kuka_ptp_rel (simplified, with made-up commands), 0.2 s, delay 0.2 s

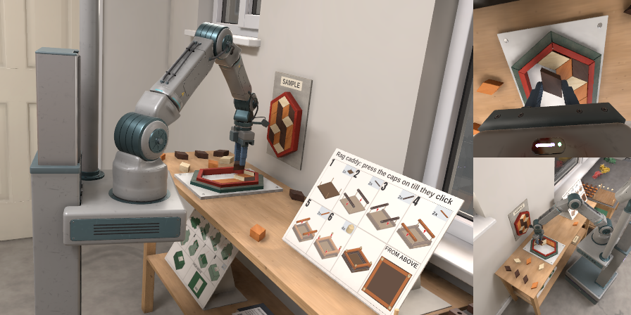R joints -40 43 7 90 -6 46 40, 459 405 86, 0 1 -100, 17 -99 -1, 38. Torso joints 482. Base. Camera -51 -1260 585, 28 92 -27, 96 -26 9

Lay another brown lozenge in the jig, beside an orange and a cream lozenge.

PTP_REL {A1 -0.08, A2 0.23, A3 -0.02, A4 -0.25, A5 -0.01, A6 0.03, A7 0.04}
GRIP(29.1)
